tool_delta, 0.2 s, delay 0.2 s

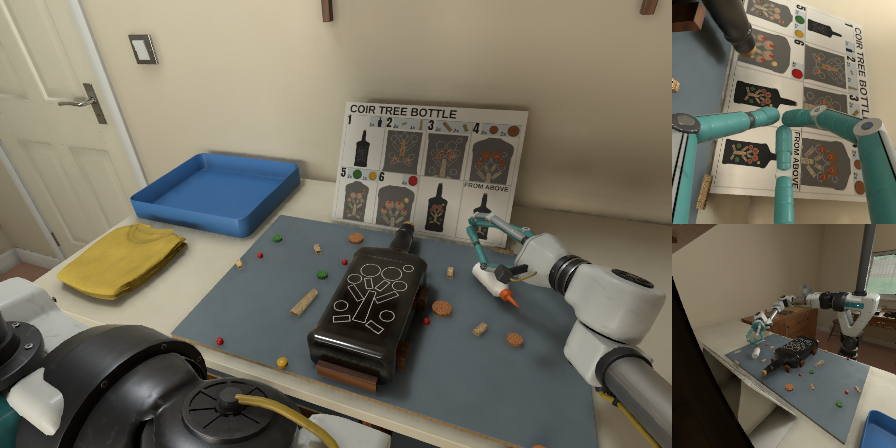R 234 450 644, -36 17 92, 47 -82 34, 4, tips 0 -11 200, 4 2 199, -9 5 199. Camera 576, -4 55 83, 100 7 0

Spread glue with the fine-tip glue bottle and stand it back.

R499498496506497486518t500491500i513508500m492505500
